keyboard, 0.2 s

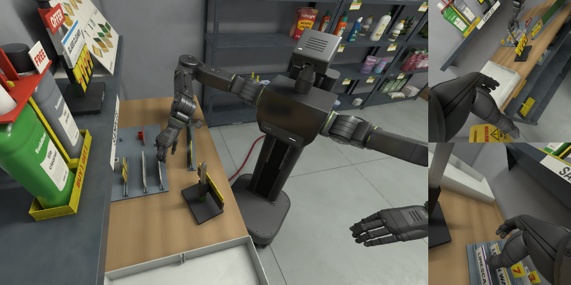R -132 602 531, -11 99 -13, -49 -17 -86, 45, tips 13 10 105, 20 68 106, 6 68 105, -8 35 54, -18 33 49. L 414 461 201, 0 100 -1, 100 0 -4, 81, tips 13 10 103, 18 -89 104, 3 -90 105, -11 -90 102, -24 -88 86. Base. Camera 1609, 5 70 72, 100 -7 0

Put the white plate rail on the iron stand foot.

R> a47 f8 w8 i2 q6 j6 ring 0 -1 1
